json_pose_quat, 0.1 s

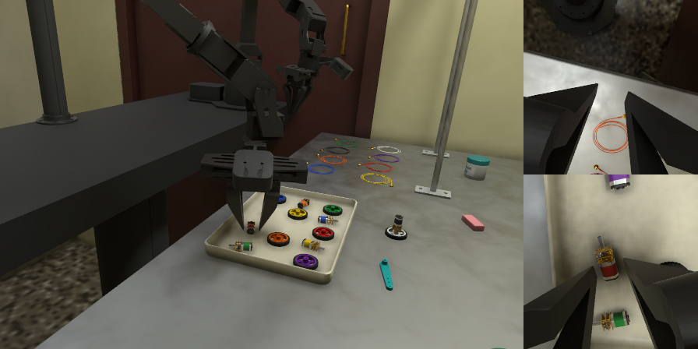R 388 -151 21, -2 1 -100, 92 40 -2, 23. L 300 262 121, -15 -3 -99, 1 100 -3, 23. Camera 607 -623 296, -37 86 -35, 91 41 4
{"right": {"position": [0.388, -0.151, 0.021], "rotation": [0.011, -0.548, -0.836, 0.002], "gripper": 0.023}, "left": {"position": [0.300, 0.262, 0.121], "rotation": [0.074, -0.004, -0.997, 0.016], "gripper": 0.023}}

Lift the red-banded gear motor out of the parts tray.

{"right": {"position": [0.389, -0.150, 0.020], "rotation": [0.007, -0.549, -0.836, -0.001]}, "left": {"rotation": [0.074, -0.004, -0.997, 0.015]}}
